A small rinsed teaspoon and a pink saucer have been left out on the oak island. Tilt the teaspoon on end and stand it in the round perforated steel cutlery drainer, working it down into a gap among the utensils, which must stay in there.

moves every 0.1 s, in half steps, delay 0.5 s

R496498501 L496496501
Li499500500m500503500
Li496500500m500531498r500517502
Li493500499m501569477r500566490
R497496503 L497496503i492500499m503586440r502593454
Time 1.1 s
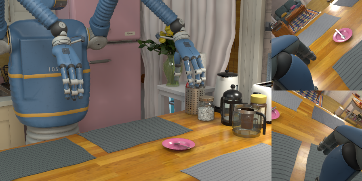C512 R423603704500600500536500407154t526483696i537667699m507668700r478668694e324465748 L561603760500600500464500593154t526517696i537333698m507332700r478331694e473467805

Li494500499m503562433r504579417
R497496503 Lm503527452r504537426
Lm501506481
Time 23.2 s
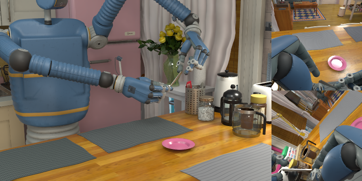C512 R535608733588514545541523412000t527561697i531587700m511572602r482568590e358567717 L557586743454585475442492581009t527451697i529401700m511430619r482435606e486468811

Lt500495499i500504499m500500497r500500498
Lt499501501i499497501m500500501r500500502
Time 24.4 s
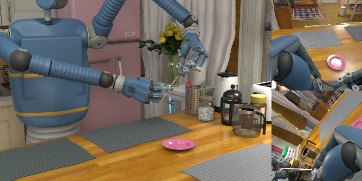C512 R535608733588514545541523412000t527561697i531587700m511572602r482568590e358567717 L556588742453585475441491580000t526439699i530412701m511430619r482435607e485468810

Lt501488496i502512496m500500495r500500495
Lt501489497m500500495
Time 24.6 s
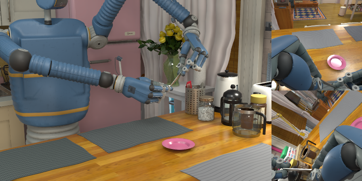C512 R535608733588514544541523412000t527561697i531587700m511572602r482568590e358567717 L556588743453585475441491580000t526438699i530413701m511430619r482435607e485468810

Rt501507498i501492497 Lm500500495r500499495
Rt500502499i500497499 Lm500500495r500499496
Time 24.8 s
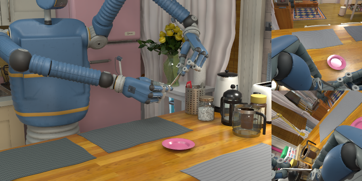C512 R536608733588514545541523412000t527561697i531587700m511572602r482568590e358567717 L556588742453585475441491580000t526438698i530414701m511430616r482435604e485468810

Rt500499500i500501500 Lm500500495r500499496
Rt500498500i500502500 Lm500500495r500499496
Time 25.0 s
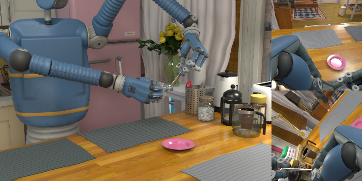C512 R536608733588514545541523412000t527561697i531587700m511572602r482568590e358567717 L556588742453585475441491580000t526437698i530413700m511431614r482435601e485468810

Rt500497500i500504500
Rt500496500i499504500 Lm500498497r500498497
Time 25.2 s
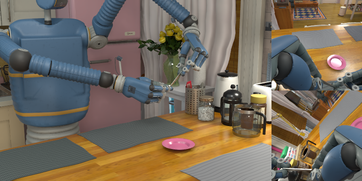C512 R536608733588514545541523412000t527561697i531587700m511572602r482568590e358567717 L556588742453585475441491580000t526438698i530414701m511431610r482435598e485468810

Rt500488500i498513500m500497506r500498507
Rt500487500i498515500m500499506r500496510
